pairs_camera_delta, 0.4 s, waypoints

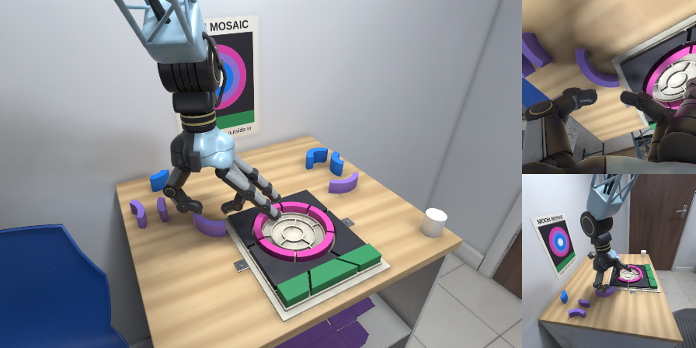R -97 73 631, 5 88 47, 100 -2 -8, 36, tips 0 -31 157, 30 124 157, 0 28 160, -30 124 157. Base. Camera 470, -1 -84 -55

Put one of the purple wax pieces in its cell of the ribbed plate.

position x=-105 y=-18 z=+30 rotation rx=-2.8 ry=-19.9 rz=-14.3 grip=+1 thumb thumb_x=+0 thumb_y=-1 thumb_z=+0 index index_x=+0 index_y=+0 index_z=+0 middle middle_x=+0 middle_y=+0 middle_z=+0 ring ring_x=+0 ring_y=+0 ring_z=+0 | base forward=+0 left=+0 turn_left=+0.0
